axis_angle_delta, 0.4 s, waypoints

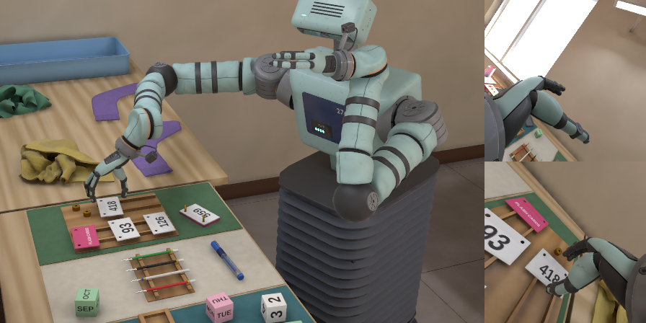R 639 -293 44, 0 -1 -100, 88 -47 0, 60, tips 13 3 104, 18 76 105, 3 76 105. L 458 76 449, 52 -85 -1, -84 -51 -20, 81, tips 13 10 103, 18 -89 104, 3 -89 105. Base. Camera 1491 948 868, -66 -61 -44, -70 72 4

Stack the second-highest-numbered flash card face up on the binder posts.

right position: 0.0 0.1 -2.5; rotation: 0.99 0.15 0.08 0.6; gripper: 6.1; thumb: 0.0 0.0 0.0; index: 0.0 0.0 0.0; middle: 0.0 0.0 0.0
left position: 0.0 0.0 0.0
base: 0.0 0.0 0.0
